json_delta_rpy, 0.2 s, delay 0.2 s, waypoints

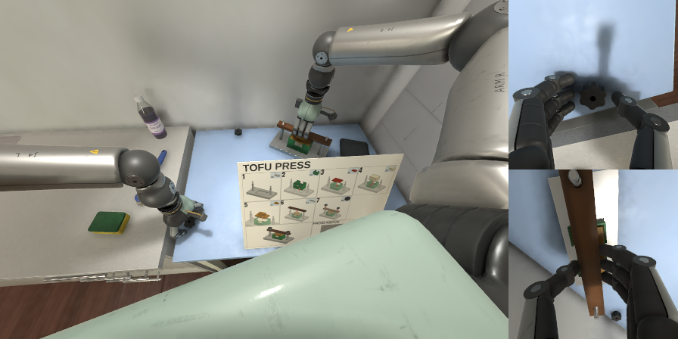R 561 -388 114, 0 0 -100, -63 78 0, 25, tips 0 -26 145, 23 15 146, 0 16 147, -23 17 147. L 369 131 21, 0 0 -100, -77 63 0, 52, tips 0 36 145, 23 -34 147, 0 -34 147, -23 -34 147. Base. Camera 123 -24 608, 54 -18 -82, -32 -95 0

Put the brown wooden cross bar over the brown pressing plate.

{"right": {"position": {"x": 0.0, "y": -0.1, "z": -0.4}, "rotation": {"roll": -0.5, "pitch": 0.2, "yaw": 0.5}, "grip": 0.22, "thumb": {"thumb_x": 0.0, "thumb_y": -1.1, "thumb_z": 0.0}, "index": {"index_x": 0.0, "index_y": 1.1, "index_z": 0.0}, "middle": {"middle_x": 0.0, "middle_y": 1.1, "middle_z": 0.0}, "ring": {"ring_x": 0.0, "ring_y": 1.1, "ring_z": 0.0}}, "left": {"position": {"x": 0.7, "y": -0.9, "z": -0.2}, "rotation": {"roll": 0.2, "pitch": 0.8, "yaw": 0.0}, "grip": 0.42, "thumb": {"thumb_x": 0.0, "thumb_y": 0.4, "thumb_z": 0.1}, "index": {"index_x": 0.0, "index_y": -0.3, "index_z": 0.0}, "middle": {"middle_x": 0.0, "middle_y": -0.4, "middle_z": 0.0}, "ring": {"ring_x": 0.0, "ring_y": -0.4, "ring_z": 0.1}}, "base": {"forward": -0.3, "left": 0.0, "turn_left": 0.0}}
